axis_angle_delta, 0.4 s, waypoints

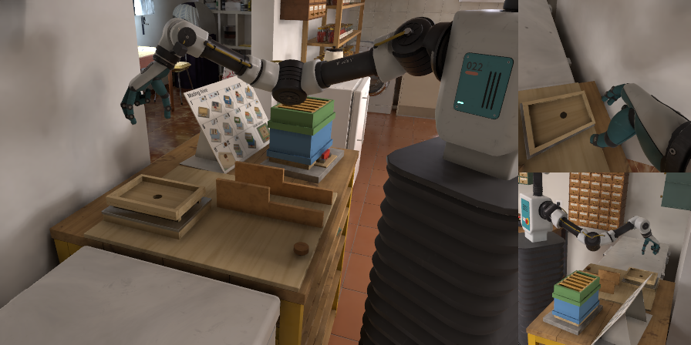R 476 -628 272, -4 5 -100, 97 -25 -5, 72, tips 15 3 124, 24 90 125, 6 90 125, -10 40 66, -22 39 60. Base. Camera 819 346 572, -53 -74 -42, -82 58 1

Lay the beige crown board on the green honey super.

position: 0.0 -0.1 0.0; rotation: 0.49 -0.84 -0.24 0.1; gripper: 7.2; thumb: 0.0 0.0 0.0; index: 0.0 0.0 0.0; middle: 0.0 0.0 0.0; ring: 0.0 0.0 0.0; little: 0.0 0.0 0.0
base: -0.5 -1.7 5.6
